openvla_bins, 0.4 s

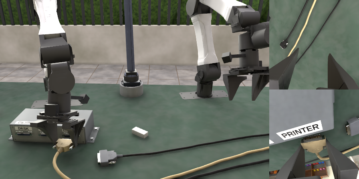R -190 145 716, -3 100 4, 99 4 -17, 54. L 325 22 789, 3 100 -1, -54 3 84, 75. Camera 460, -1 -92 -40

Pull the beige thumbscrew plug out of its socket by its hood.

132 129 87 90 149 127 149 128 128 128 128 128 128 255
